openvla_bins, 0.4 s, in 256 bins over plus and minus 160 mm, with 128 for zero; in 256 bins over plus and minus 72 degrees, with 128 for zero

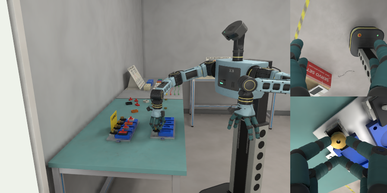R 82 202 1449, 3 97 25, 69 -20 70, 19, tips 18 -18 130, 19 18 130, -19 6 126, -19 -5 126. L 445 158 1027, 3 97 25, -37 -22 90, 112, tips 19 66 131, 19 -66 131, -19 -66 131, -19 66 131. Base. Camera 621, -3 -97 -25

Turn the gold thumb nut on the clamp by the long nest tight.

116 129 125 130 214 150 10 128 125 130 128 132 132 128 133 134 128 122 134 128 128 128 128 128 128 255 128 128 128 128 128 128 128 128 128 128 128 128 128 128 128
